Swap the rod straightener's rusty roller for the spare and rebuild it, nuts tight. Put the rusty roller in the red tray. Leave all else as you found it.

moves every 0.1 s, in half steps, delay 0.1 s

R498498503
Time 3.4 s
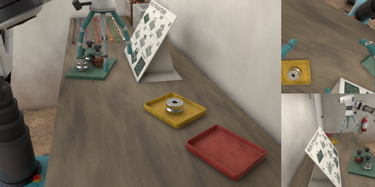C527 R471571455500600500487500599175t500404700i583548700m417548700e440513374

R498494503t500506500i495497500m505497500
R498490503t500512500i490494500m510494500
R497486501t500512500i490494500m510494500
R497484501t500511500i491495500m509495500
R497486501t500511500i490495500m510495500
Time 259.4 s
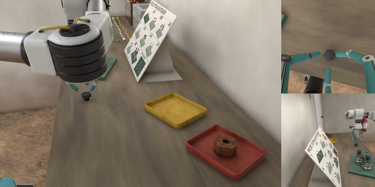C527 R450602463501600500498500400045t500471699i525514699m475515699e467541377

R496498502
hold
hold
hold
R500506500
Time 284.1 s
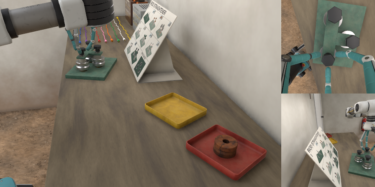C527 R437587524500600500591500458044t500471699i524514700m476514700e467528442

R497498499500354500500
R498498501500356500500e502506499
R498498501500356500500
R496498502500356500500
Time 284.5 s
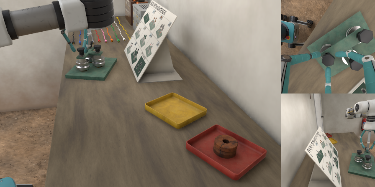C527 R437587524500600500587500549044t500471699i524514700m476514700e467530442

R497498499500356500500
R496498500500358500500
R497498499499372498500
R496498502500394500500t500503500i497498500m503498500
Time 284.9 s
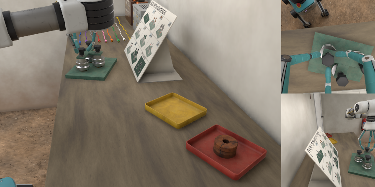C527 R437587524500600500524500597044t500471699i524514700m476514700e467532443

R496498502500432500500t500508500i495497500m505497500
Rt500505500i495497500
R497498499t500505500i495497500m505497500
R497498499499508498500t500504499i494496498m506496498
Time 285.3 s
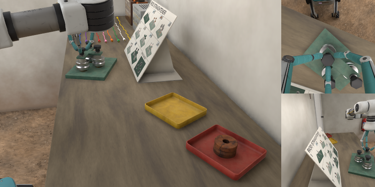C527 R437587524500600500495500600033t500478699i520511700m480512700e467532443

R497498499499548498500t500519494i477487491m523487491
R497498499500592500500t500529489i465480483m535479483
R497498499502626499500t500526490i467482485m532480485e501490493
R498496501502640499500
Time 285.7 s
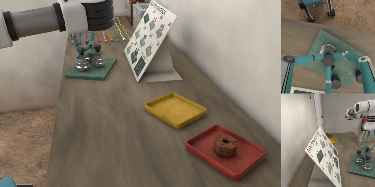C527 R437587524500600500535500594024t500482698i516509699m484510699e467532443

R496496502500644500500i468483485
R496498502500646500500i467483485
R498498501500646500500m531479485
R497496499500646500500
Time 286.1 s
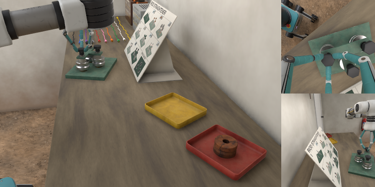C527 R437587524500600500593500537024t500482698i516509699m484510699e467530442

R497496499500644500500t500526490i466482484m532479484
R497498499500644500500e501486493
R496498500500644500500
R496496500500646500500i465482483m533478483
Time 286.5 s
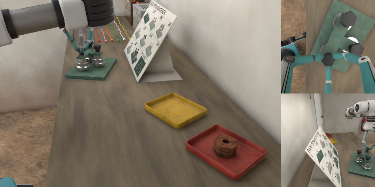C527 R437587524500600500594500466024t500482698i516509699m484510699e467529442

R497496499500646500500
R497496499500646500500
R496498500500644500500
R496498500502644499500t500527490i464482483m534477483
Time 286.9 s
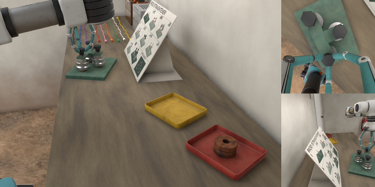C527 R437587524500600500537500407024t500482698i516509699m484510699e466527442

R496496500500644500500
R496496500500646500500
R496498500500646500500
R496498500500646500500e498484496
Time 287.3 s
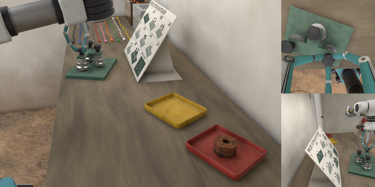C527 R437587524500600500456500410024t500482698i516509699m484510699e466525441

R496498500500644500500t500526490i464483483m533477483
R496498500500644500500
R496496502500644500500
R496498502500642500500
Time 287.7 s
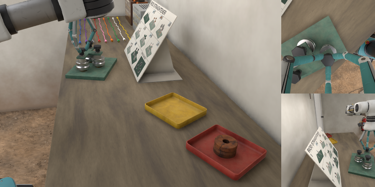C527 R437587524500600500404500473024t500482698i516509699m484510699e466522441

R496498502500628500500
R496498502500606500500t500520493i472486488m526483488
R496496502500568500500t500507498i490495497m509494497
Rt500499500i501500500m499500500
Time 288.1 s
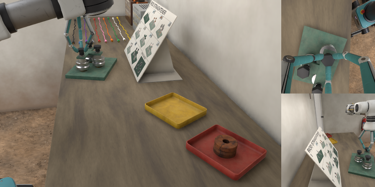C527 R437587524500600500411500546025t500481698i516509699m484510699e465520440

Rt500499500i501501500m499501500
Rt500499500i501502500m498501500
Rt500499500i501502500m498501500
Rt500495500i505504500m495503500
Rt500493500i505503500m495503500
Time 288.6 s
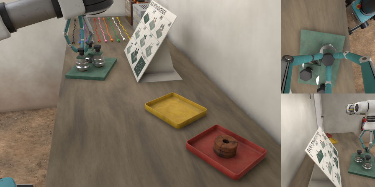C527 R437587524500600500413500550031t500478698i519511699m481512699e465520440

Rt500494500m496502500
Rt500498501i502501500m498501500
R497500499499474498500
R497500499499430498500
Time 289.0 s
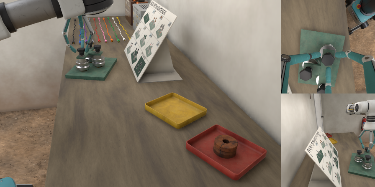C527 R437587524500600500413500550043t500471699i524514699m477514699e465520440

R497498499500388500500
R497498499500366500500e504512498
R498498501500358500500
R496498502500356500500m499500500
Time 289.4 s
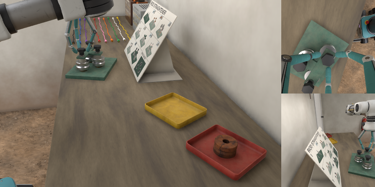C527 R437587524500600500400500501043t500472699i524514699m476514699e466522441

R496498502500354500500
R497498499500356500500
R497498499502356499500
R497498499502356499500
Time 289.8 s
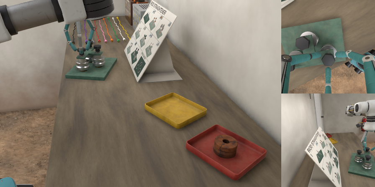C527 R437587524500600500440500420043t500472699i524514699m476514699e466525441

R496498502499354498500
R498498501499354498500
R496498500499354498500
R497498499500356500500e503510496
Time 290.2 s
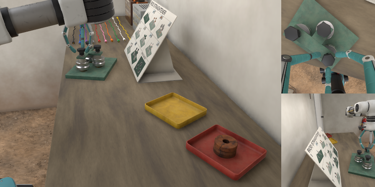C527 R437587524500600500510500400043t500472699i524514699m475514699e466527442

R497498499500356500500
R498498501500356500500
R496498502500356500500
R496498502500356500500
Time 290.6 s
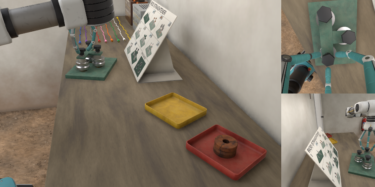C527 R437587524500600500580500440043t500472699i524514699m475514699e467528442

R496498500500356500500
R497498499500354500500
R497498499500354500500
R498498501500354500500
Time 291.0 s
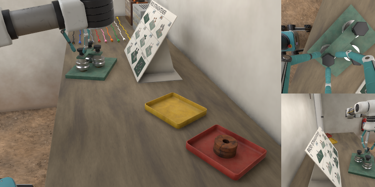C527 R437587524500600500595500530043t500472699i524514699m475514699e467531442

R497498499499356498500
R496498500499356498500e500502500
R496498500499366498500
R496498502500382500500
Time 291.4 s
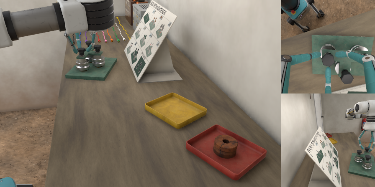C527 R437587524500600500542500591043t500472699i524514699m475514699e467531443

R498498501500412500500t500505500i496498500m504498500
R498498501500450500500m508495500
Rt500505500
Rt500505500i497498500m503498500
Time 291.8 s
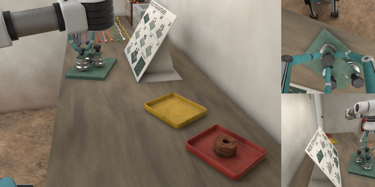C527 R437587524500600500497500600036t500476699i521513699m479512699e467532443

R496498500500526500500i497498500
R497498499500570500500i497498500m499500500
R498498501500610500500t500506498i494496498m508495498
R498498501500634500500t500515495i483490494m520488493
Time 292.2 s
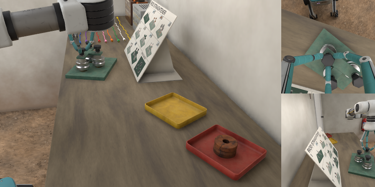C527 R437587524500600500516500599030t500479700i519510699m481511699e467532442

R496498502500640500500t500522492i473486489m528483488
R496498502500642500500
R496498502500642500500t500519493i476488490m524485489e502492495
R496498502500644500500t500518494i477489491m523486490
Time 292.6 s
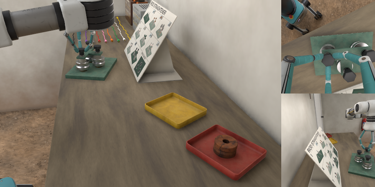C527 R437587524500600500576500565025t500481699i517509699m483510699e467531443

R498498501500644500500t500520493i475487490m526485489
R498498501500642500500t500517494i478489491m523486490
R498498501500642500500i479489492m522486491
R498498501500642500500t500516495
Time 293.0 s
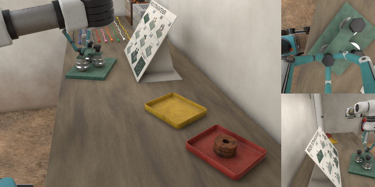C527 R437587524500600500598500478026t500481698i517509699m483510699e467529442

R497498499500644500500t500517495m523486491
R497498499500644500500e499484494
R497498499500642500500
R497498499499642498500
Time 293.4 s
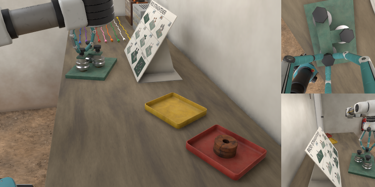C527 R437587524500600500559500419026t500481699i517509699m483510699e467528442

R496498500499642498500
R496498500500642500500t500516495i479491492m521487491
R496498500500642500500
R497498499502642499500
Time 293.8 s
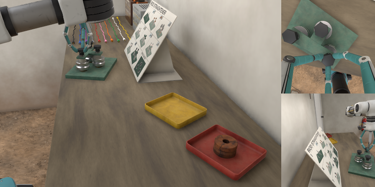C527 R437587524500600500471500404026t500481699i517509699m483510699e466525441

R496498500500644500500
R496498500500644500500t500519493i475489490m525485489
R496498500500644500500t500517495i478490492m522487491
R496498500500642500500t500519493i475489490m525485489e498484496
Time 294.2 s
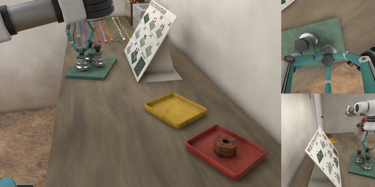C527 R437587524500600500415500448026t500481699i517509699m483510699e466524441

R496498500500638500500t500517494i477490491m523486490
R496498500500632500500t500518494i476489491m524486490
R496498502500620500500t500522492i472487488m528484487
R496498502500608500500t500526490i467484485m533481484
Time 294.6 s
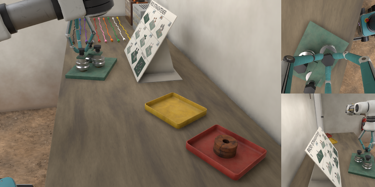C527 R437587524500600500403500525026t500481698i517509698m483509699e466521440

R496498502500594500500t500523492i471486487m530482486
R496498500500584500500t500526491i466484485m533479484
R496498500500574500500t500527489i464484483m534478482
R496498500500562500500m534477482
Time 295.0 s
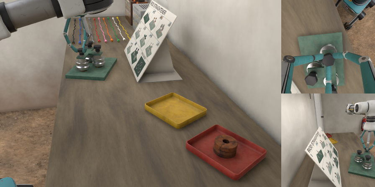C527 R437587524500600500433500574025t500481698i518508698m484511699e465519440

R496498500500546500500t500527490m533477483
Rt500528489i461485482m534475482
R494496501500512500500t500530488i458484480m535473480
Ri458485480
